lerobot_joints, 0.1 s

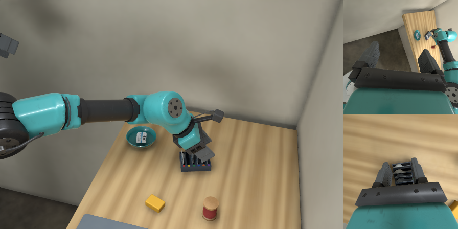R joints -15 81 38 -54 38 -127, 958 -40 60, 62 -9 -78, -15 -99 0, 48. L joints -8 2 142 49 -28 163, 438 285 245, 81 6 -58, 42 -75 51, 94. Camera 696 -694 753, 18 75 -64, 98 -21 3
{"right_j1.pos": -14.9, "right_j2.pos": 81.3, "right_j3.pos": 38.1, "right_j4.pos": -53.8, "right_j5.pos": 38.3, "right_j6.pos": -126.6, "right_grip.pos": 51, "left_j1.pos": -7.7, "left_j2.pos": 1.6, "left_j3.pos": 142.4, "left_j4.pos": 49.2, "left_j5.pos": -28.3, "left_j6.pos": 163.3, "left_grip.pos": 100}

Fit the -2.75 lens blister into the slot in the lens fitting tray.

{"right_j1.pos": -15.3, "right_j2.pos": 77.9, "right_j3.pos": 43.1, "right_j4.pos": -56.2, "right_j5.pos": 37.3, "right_j6.pos": -123.6, "right_grip.pos": 47, "left_j1.pos": -7.7, "left_j2.pos": 1.6, "left_j3.pos": 142.4, "left_j4.pos": 49.3, "left_j5.pos": -28.3, "left_j6.pos": 163.3, "left_grip.pos": 100}
